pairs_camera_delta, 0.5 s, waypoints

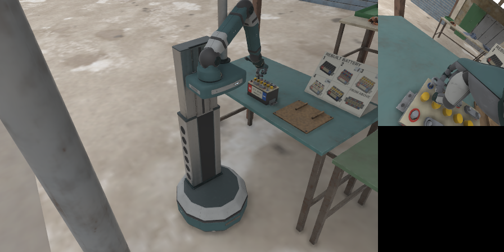R 515 -357 1945, -1 69 72, 85 -38 38, 6, tips 18 32 106, 19 61 108, 6 45 64. Base. Camera 1919, -9 -79 -61

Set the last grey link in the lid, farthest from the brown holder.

position x=+0 y=+5 z=+3 rotation rx=+0.0 ry=+0.1 rz=-0.1 grip=-4 thumb thumb_x=+0 thumb_y=+2 thumb_z=-1 index index_x=+1 index_y=-5 index_z=-3 middle middle_x=+0 middle_y=+0 middle_z=+0 | base forward=+0 left=+0 turn_left=+0.0
